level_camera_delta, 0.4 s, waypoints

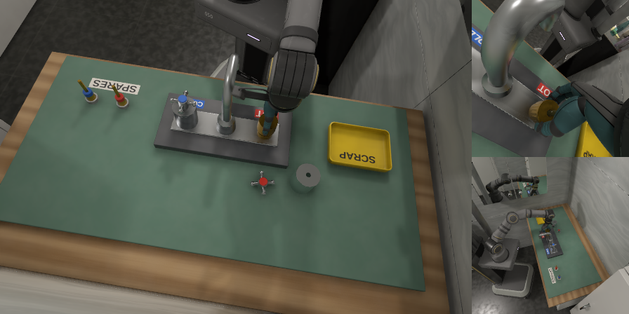R 102 535 309, -10 94 -32, 29 34 90, 39, tips 13 13 105, 20 65 105, 5 65 105. Base. Camera 616, 5 92 39, 100 -5 0

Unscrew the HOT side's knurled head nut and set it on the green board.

R499500500499505501486t500505500i500498500m500498500 B500500500
